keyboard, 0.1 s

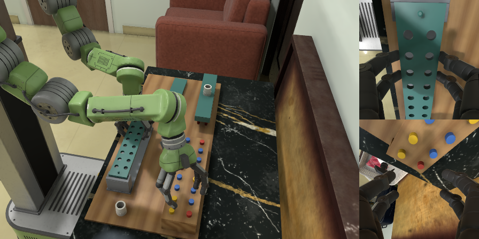R 41 736 489, 21 90 -37, 87 0 49, 70, tips 18 -43 146, 18 43 147, -18 43 147, -18 -43 147. L -126 803 785, 0 100 -1, 98 0 -19, 52, tips 18 34 146, 18 -34 146, -18 -34 146, -18 34 146. Base. Camera 1597, 2 69 73, 100 -4 0

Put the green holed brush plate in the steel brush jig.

L> f2 x15
